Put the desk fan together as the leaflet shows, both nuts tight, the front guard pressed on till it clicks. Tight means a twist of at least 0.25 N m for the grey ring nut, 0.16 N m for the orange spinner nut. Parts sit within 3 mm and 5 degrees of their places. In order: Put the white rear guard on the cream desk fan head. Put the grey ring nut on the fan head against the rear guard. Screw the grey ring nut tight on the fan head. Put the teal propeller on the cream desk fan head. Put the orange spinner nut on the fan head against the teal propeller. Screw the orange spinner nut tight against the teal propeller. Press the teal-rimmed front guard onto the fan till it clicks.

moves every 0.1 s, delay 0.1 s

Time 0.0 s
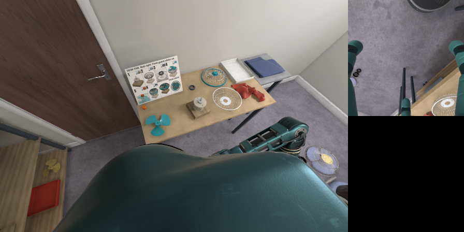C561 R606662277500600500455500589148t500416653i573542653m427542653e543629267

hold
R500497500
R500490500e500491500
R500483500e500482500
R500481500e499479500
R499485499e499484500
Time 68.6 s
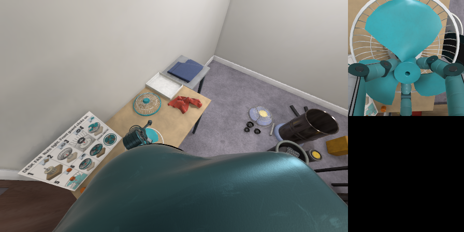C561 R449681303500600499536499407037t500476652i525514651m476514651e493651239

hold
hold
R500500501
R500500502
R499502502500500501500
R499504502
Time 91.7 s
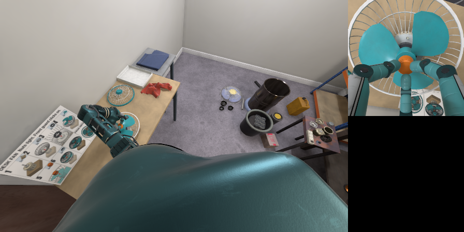C561 R406685333498600500437499422018t500481652i514508650m486508651e446630279

R500500501500535498500i508505504m491505504
R500496500500507498500i508505504m491505504
R500497500500476499500i504502502m496502501
R501497500500452500500i497498499m503499499
R503498499500442500500m504497498
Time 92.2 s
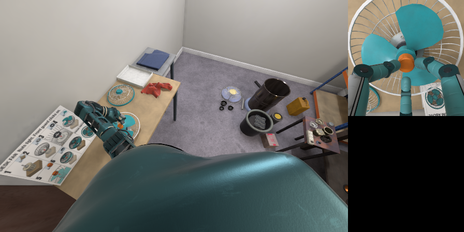C561 R407684332500600500414500450030t500481652i522513655m478513655e443624282

R502499499500440500500i496498498
R501500500501440500500
R501501500501440500500
R501501500500440500500
R501501501500445501500
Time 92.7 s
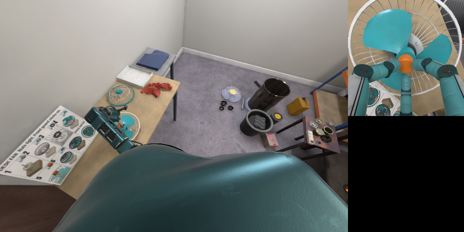C561 R407683332501600500517500401024t500480652i518510653m482510653e456638272

R500505501500467501500
R500509500500494501500
R500508499500526500500
R501505499499549500500
R500505500499559499500m500500501
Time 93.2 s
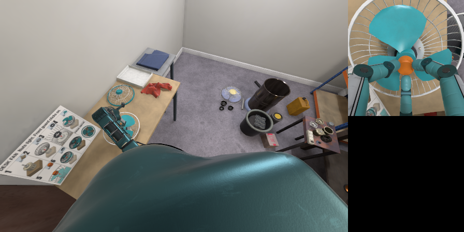C561 R406685333500600500540500408023t500480652i518510652m483510652e460640272

R500505501500562499500i499500500
R500504501500562499500
R501504501500562499500
R500504501499562498500
R501503500499556498500
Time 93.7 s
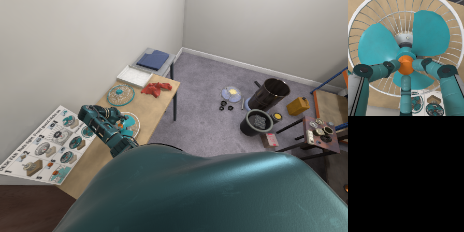C561 R406685333498600500429499430023t500480652i518510653m483510652e447630278

R501498500500534498500t500500501i498499500
R501494500500513498500
R501494500i498499499m499500501
hold
Ri501500500m500500499
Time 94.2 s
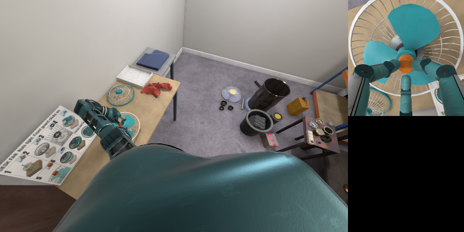C561 R407684333500600500406500465023t500480653i516509652m482510653e441621284

Rt500500499m501500499
R500500500500494500500
R500500500500473500500
R500501500499451500500
R501500499500442500500
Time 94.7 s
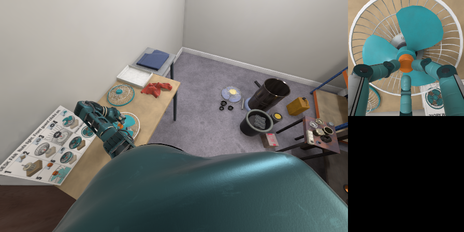C561 R407683333500600500414500450023t500480652i517510653m483510652e443624282

R501500499500440501500
R501500499500440501500
R501500501501440500500
R501501501501440500500
R500502501500445501500
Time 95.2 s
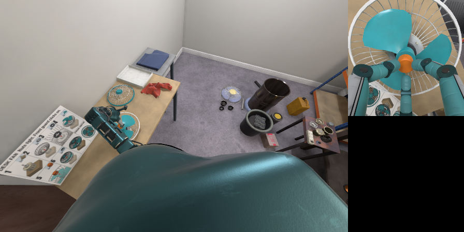C561 R407683333501600500517500401023t500480652i517510653m483510652e456638273

R500506500500467501500
R500509500500494501500
R501508499500526500500
R501505499499549500500
R500505500499559500500
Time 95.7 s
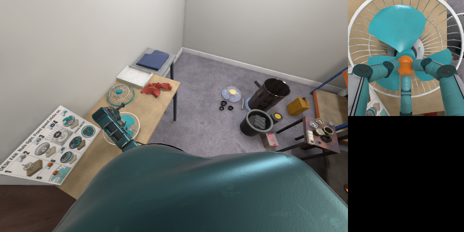C561 R406685333500600500531500405023t500480652i517510653m483510651e460640272

R499505501500562499500t500501500m499501501
R500504501500562498500m499501502
R500504501500562498500t500502499i496497498m502499500
R500504501500562499500t500505498i492495496m506497498
R501503501500556499500
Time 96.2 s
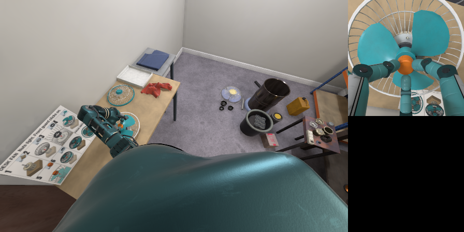C561 R406685333499600500429499430022t500480652i517510652m484509652e447630278

R502498501499534498500i493496497
R502494501499507498500t500505498
R502495501500476499500t500503499i493496497m506497497
R502497500500453500500t500501500i495497498m504498498
R502499498500442500500t500495503i506503503m495503503
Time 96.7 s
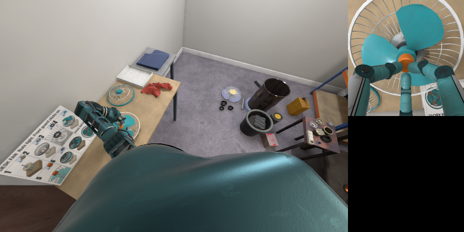C561 R407684333500600500419500441009t500485650i510506649m489506649e443624282

R501499499500440500500
R501500500501440500500t500496502
R501501501501440500500
R501501500500440500500m499501500
R500501500500446501500
